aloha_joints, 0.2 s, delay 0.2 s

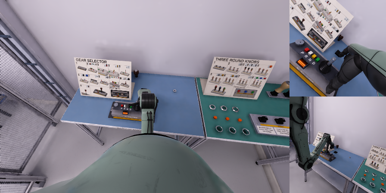R joints -5 1 133 4 -96 -3, 521 71 970, 2 2 -100, 99 17 3, 83, tips 20 -13 147, 20 125 148, 7 53 91, -14 49 79. Torso joints 677. Base. Camera 102 8 1647, 58 6 -81, 11 -99 0
[-0.084, 0.023, 2.319, 0.065, -1.671, -0.050, 0.72, 0.020, -0.013, 0.147, 0.020, 0.125, 0.148, 0.007, 0.053, 0.091, -0.014, 0.049, 0.079, 0.677, 0.000, 0.000, 0.000]

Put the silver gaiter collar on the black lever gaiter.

[-0.017, 0.031, 2.306, 0.106, -1.668, -0.061, 0.66, 0.020, -0.009, 0.148, 0.020, 0.114, 0.150, 0.007, 0.053, 0.090, -0.014, 0.049, 0.079, 0.677, 0.000, 0.000, 0.001]
